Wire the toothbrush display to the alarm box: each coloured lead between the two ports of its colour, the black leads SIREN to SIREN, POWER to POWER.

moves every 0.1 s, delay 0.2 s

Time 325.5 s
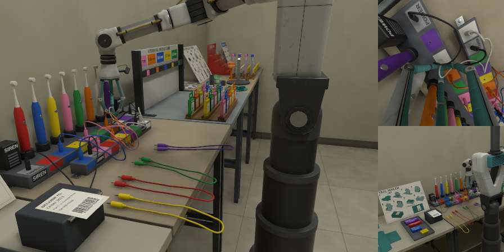C518 R422577535499600500522500403000t500492699i505506699m500500696e512479527

R506501501
hold
Rm511494496
R505502500
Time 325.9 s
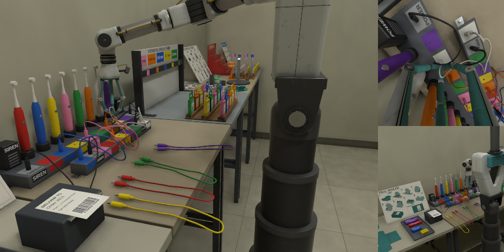C518 R423577535499600499523500403000t500492698i504507699m500500697e512479528

hold
Rt500498501i501496501m496503503
Rt500497501i506499501m491506503
R504500500t500490501i511502500m487509502
R504499500t500489501i512502500
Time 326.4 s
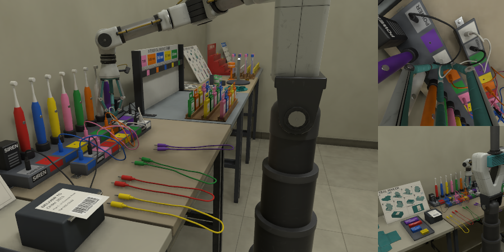C518 R423577535499600499522500403002t500491699i504507699m495502699e512479528

R503498500t500491500i510502500
Rt500499500i502501500
Rt500502500
R500497498
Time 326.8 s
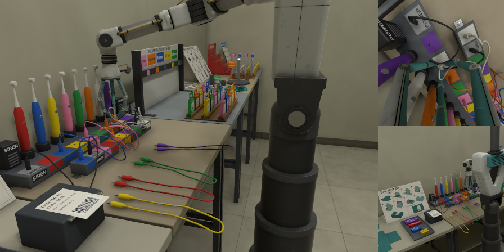C518 R424577536500600499522499403024t500480699i517509699m486508700e513479528

Rt500501500
R501497498i499500500
R501492497
R501484497e500491501
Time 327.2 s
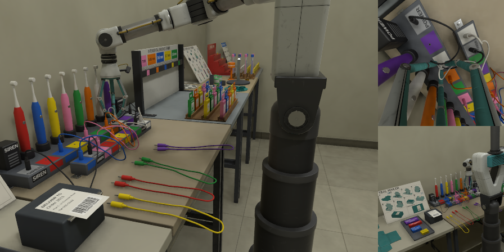C518 R424577536500600499522499403022t500483699i515509699m485508700e513479528

R500471496
R500462496
R500463496
R500471497
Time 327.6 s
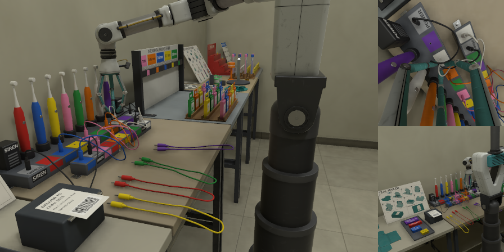C518 R423569535500600500522500403021t500483699i515509699m485508700e514474530

R501483497
hold
hold
hold
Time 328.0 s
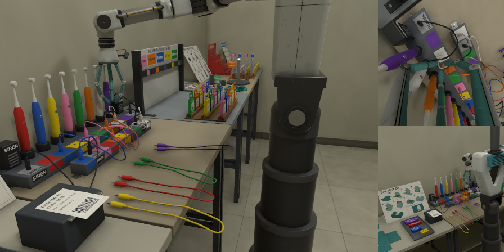C518 R423562534500600500522500403021t500483699i515509699m485508700e514471530

R501492499501499500500
R502484498501497501500
R506471494501492501500
R514464488501487502500
R528470477501482502500e531485518
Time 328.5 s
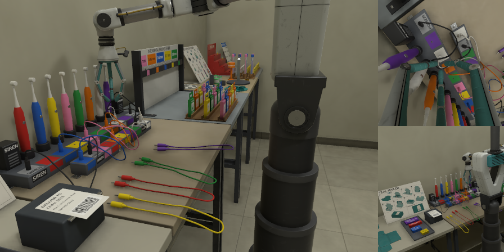C518 R423559534500600500524500403022t500483699i515509699m485508700e516470532

R541482466501479503500e541490522
R550494459502478503500e544495521
R553499456502477503500
R554502454502477502500
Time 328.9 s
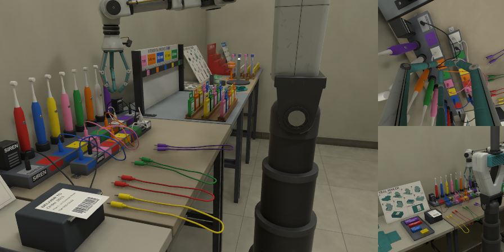C518 R435550525495600502547504412022t500483699i515509699m485508700e529465538

R554504454502476502500
R554504454502476502500
R554504455502477502500
R553507456502477502500
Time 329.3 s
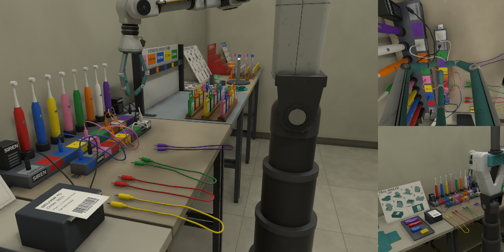C518 R451551511492600504567508426022t500483699i515509699m485508700e543466543

R550511458502477502500e528504505
R545520462502476502500
R539528467503477502500
R533535473503478502500
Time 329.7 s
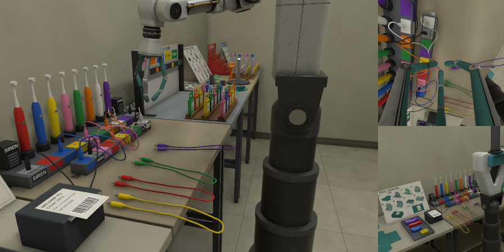C518 R468554497488599504585513448022t500483699i515509699m485508700e553468545

R527538477503480502500
R519532483502484502500
R513523489501489501500
R507512494
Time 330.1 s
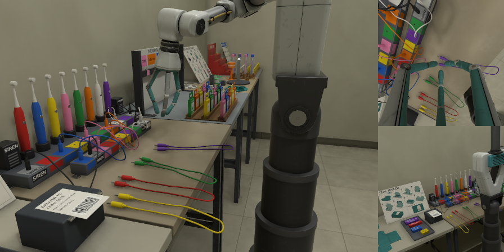C518 R479566488484599504595516472022t500483699i515509699m485508700e556474545

hold
R501500498
hold
hold
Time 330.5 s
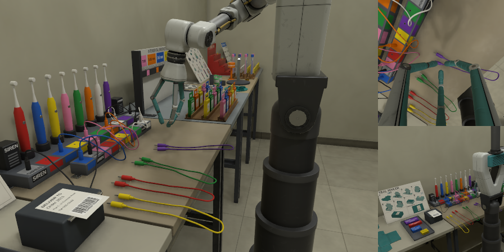C518 R481571486483599503596517479022t500483699i515509699m485508700e556475545

hold
R500501499501500502500
R500504500501499504500
R500509500502499508500
R500514501503499512500
R500519502504500516500
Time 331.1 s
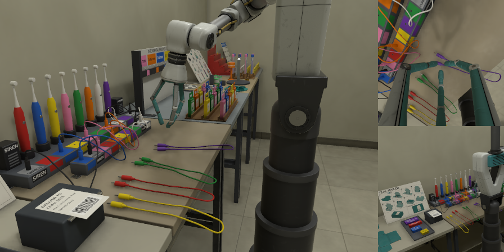C518 R481572486479598504596521480022t500483699i515509699m485508700e558476545

R500521502504499519500
R500523501504499520500
R500523501504499520500
R499521500503499519500
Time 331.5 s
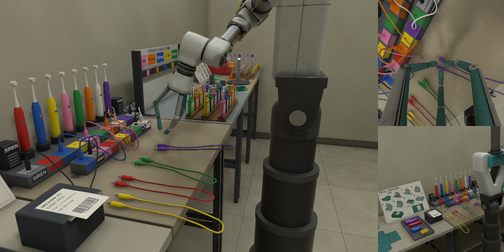C518 R479579488460591509589541482021t500483699i515509699m485508700e564482545

R499519500503498517500
R499516500502498513500
R498514499502499508500
R498511499501500504500
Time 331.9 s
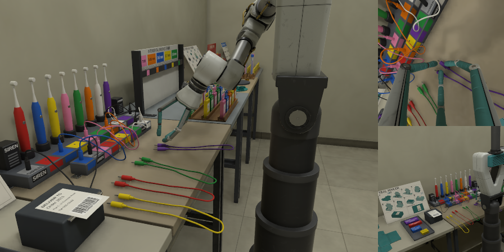C518 R477586489441580511579560485021t500483699i515509699m485508700e568487544

R497509499e496502500
R499506502500500501500
R500503504
R501501505
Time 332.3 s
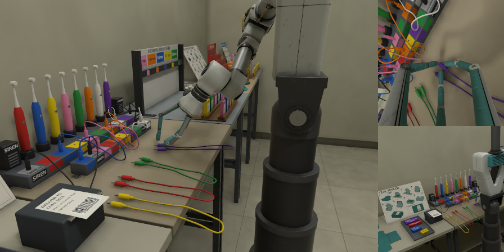C518 R476590489440579512577562485021t500483699i515509699m486508699e567489543

R501500505
R501502502
R500503499
hold
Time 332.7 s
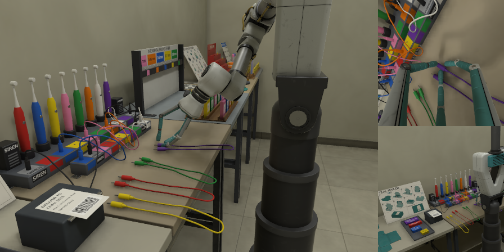C518 R477590491439579512577562485021t500483699i515509699m485508699e568488543

hold
Ri500501501
Rt500505500i497499501m503499501
Ri496499500
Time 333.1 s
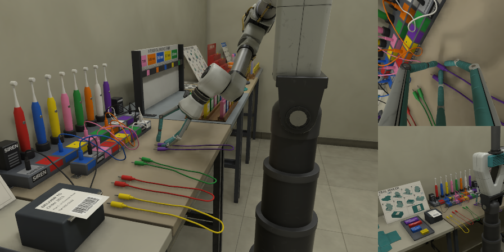C518 R477591490439579512577562485020t500483699i515508699m486507699e567488543

Rt500501500i498500500m502500500
Rt500504498i493497497m507497497
Rt500505498
Ri493497498m507497498
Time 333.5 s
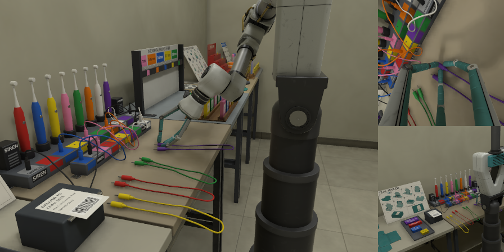C518 R477591490439579512577562485013t500487699i512506699m489505699e567489543

hold
hold
Ri493498498
hold
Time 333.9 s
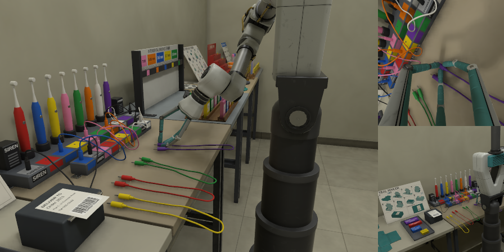C518 R477591490439579512577562485010t500490698i511505699m489505699e567489543

R500496499m507498498
R500492499
R496485500t500501500m508498497
R489478502
R481470505i492499498
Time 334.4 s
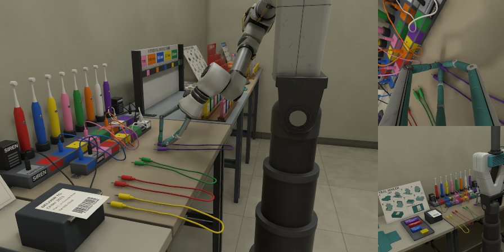C518 R476589490440579512577562485010t500491698i511505699m489505699e568488543

R474465507
R471461507
R470459508m508499498
R473462514501501501500
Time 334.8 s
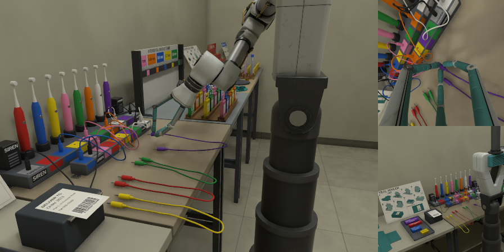C518 R468579493439579512577562485010t500490698i511505699m489505699e567484544

R477469526501504502500
R484483536501507502500
R490498543501509503500
R491515538501508503500
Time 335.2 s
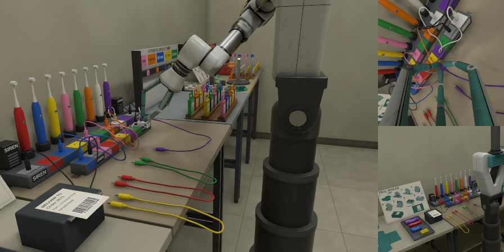C518 R459568503439578515576563482010t500491698i511505699m489505699e568479545

R488528527e492505499
R486531513m509499497
R488525506
R493515501
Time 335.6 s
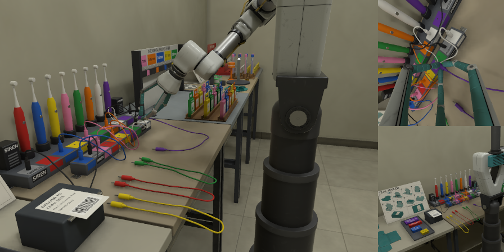C518 R456575512438576519573565478010t500491698i511505699m489505699e567480545

R498507499m508499497
Rt500499500
hold
hold
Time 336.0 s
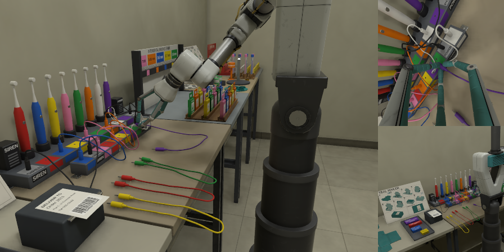C518 R454580513438576519573565478010t500490698i511505699m490505699e564482545

hold
R499501500t500506498i489495496m511495496
R497504501t500509497i485493494m514492494
R497506500i485493494m515493494
R499506500500501499500t500504499i489495496m512495496
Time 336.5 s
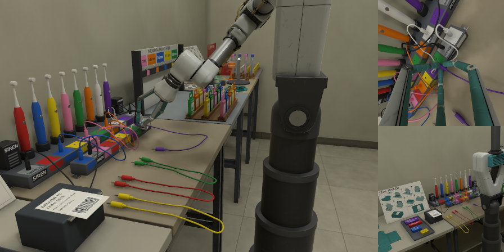C518 R453580513438576519573565478007t500493697i510504699m490504699e563482544

R500505498t500501500i497499499m504499499
R501504498t500499500i501501500m499501500
R501504498500500500500t500499500i501502500m499502500
R502504499500500501500t500498500i501502500m498502500
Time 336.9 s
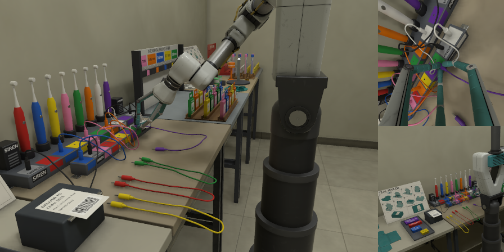C518 R453582513439576520573564477008t500492697i511504699m489503699e562483544

R503505499501500505500i501502500m499502500
R505505498503500510500
R505506498504500513500t500503499
R505506497504500514500t500504499
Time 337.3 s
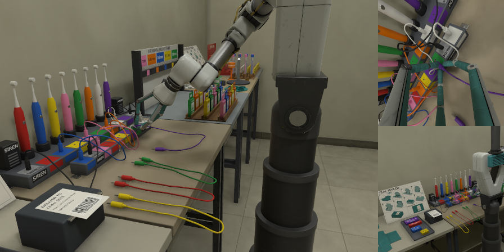C518 R453583514436574520571567478015t500486698i512505698m487505699e563485544

R503504497503499510500t500504499
hold
Rt500505498
Rt500498501i499501501m501501501
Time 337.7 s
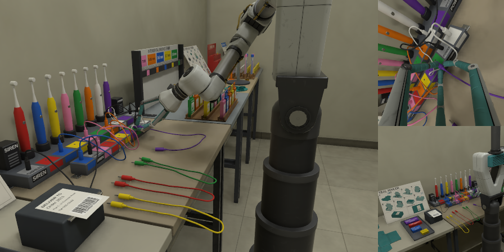C518 R453584513426563523560578482015t500487698i513506699m487506699e565488543

Rt500499501i498500500m502500500
Rt500504499i493497498m507497498
Rt500506498i492496497m507496497
R500499499m506497498
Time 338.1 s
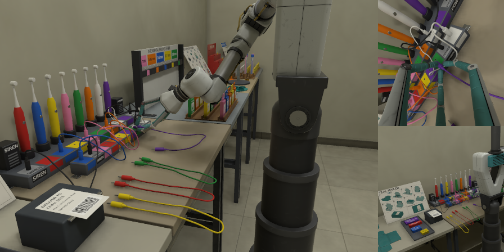C518 R453584513426563523560578482015t500485699i512506699m489506699e565488543

Rt500507498i492496497m507496497
Rt500508498i491495497m509495497
Rt500509498i490494496m510495496
Rt500510497i489493495m511494495
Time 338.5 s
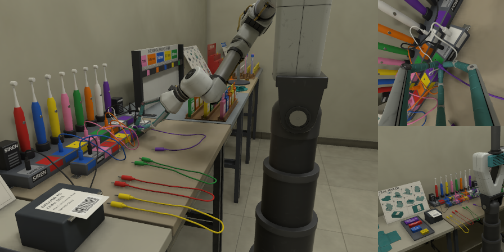C518 R453584513426563523560578482012t500486698i510506698m490505698e565488543

Rt500511497i487493495m513493495
R500499499
R501495498
R502489498
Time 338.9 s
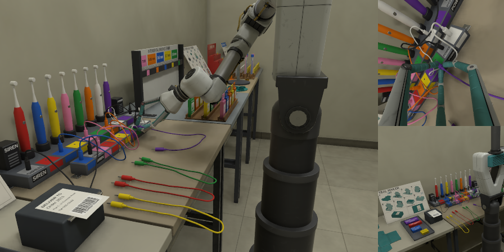C518 R453584513426563523560578482011t500487698i510506698m491505698e565488543

R502479498499501496500
R502468499498501493500t500508498i489493496m511494496
R502454499496501487500t500506498i491495497m508495497
R501445498495500483500
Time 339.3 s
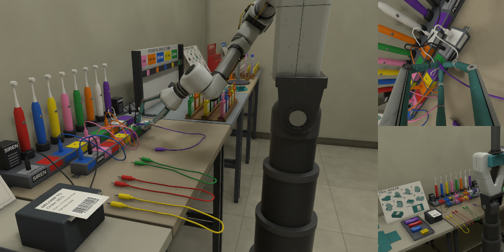C518 R454578513428566523563575480010t500488698i510506698m491505698e567485544

R499446496494500480500
R496455493493500479500i490494496m510494496
R491471490493500478500t500508498i489493496m511494496
R486485489493500478500t500509497i487492495m513493495e460484500
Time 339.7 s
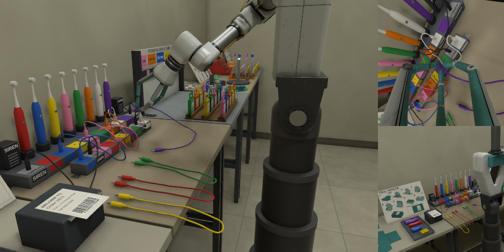C518 R454562513444581518577559476010t500488698i510506698m491505698e568476546

R483494489493500477500t500510497m513492495e451488497
R481497489494500477500t500508497i488493495m512493495e446487494
R480498489494500477500t500507498i490494496m510494496
R480499489494500478500t500506498i491495497m508495497
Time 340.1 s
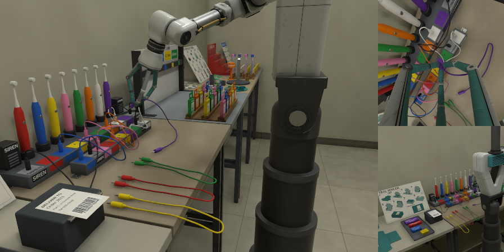C518 R450559509467594510590535472010t500489698i510506698m491505698e552471545

R481499489494500480500
R483499490494500482500
R488499492495500486500
R492499494497500490500
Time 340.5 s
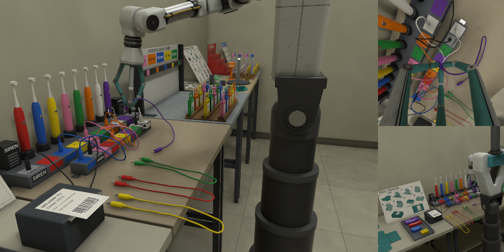C518 R445560506491600503595510471010t500488698i510506699m491505698e533468540

hold
hold
hold
hold
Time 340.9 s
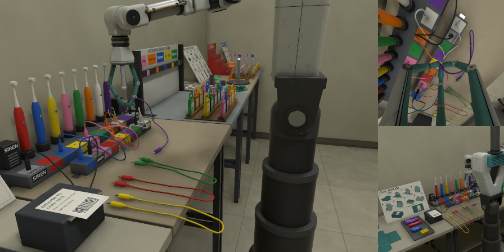C518 R443560504500600500596500471010t500488698i510506699m491505698e527468537

hold
R501503499
R502508499
R503519500
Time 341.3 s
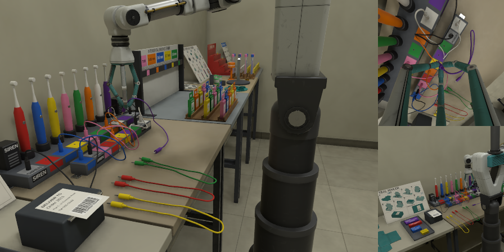C518 R443561504500600500596500471010t500488698i510506699m491505698e527468537

R504527501500501500500
R505531502
R505530502
R504524501e500509499
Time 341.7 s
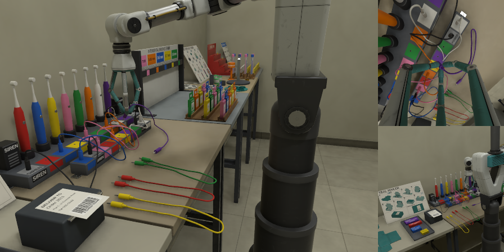C518 R444569505500600500595500470010t500488698i510506699m491505698e527472537

R503519499e497506498
R501512499
R500509499
R497504499
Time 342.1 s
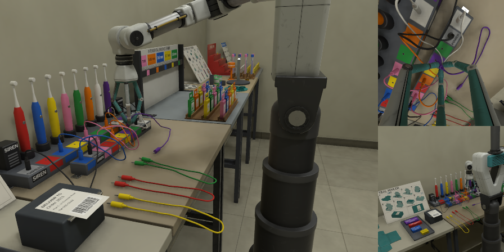C518 R445576505500600500595500470010t500488698i510506699m491505698e526474537

R494501499
R492499499
R490499500t500507498i489493496m511493496
R490500501t500508497i487492495m512493495
